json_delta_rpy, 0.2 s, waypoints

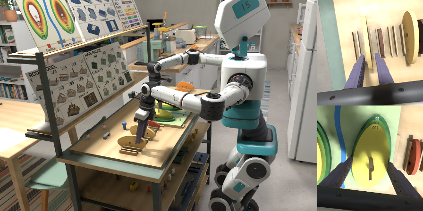R 505 70 932, 0 0 -100, 16 99 0, 88. L 471 417 941, 26 -2 -97, -6 -100 0, 26. Base. Camera 8 1482 1574, 30 -88 -38, -95 -31 -4

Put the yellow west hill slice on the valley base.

{"right": {"position": {"x": -0.5, "y": 1.1, "z": -4.5}, "rotation": {"roll": 0.1, "pitch": -0.1, "yaw": 0.1}, "grip": 0.61}, "left": {"position": {"x": 1.1, "y": -0.2, "z": -2.9}, "rotation": {"roll": 0.0, "pitch": -0.2, "yaw": 0.0}}, "base": {"forward": 0.1, "left": 0.0, "turn_left": 0.0}}
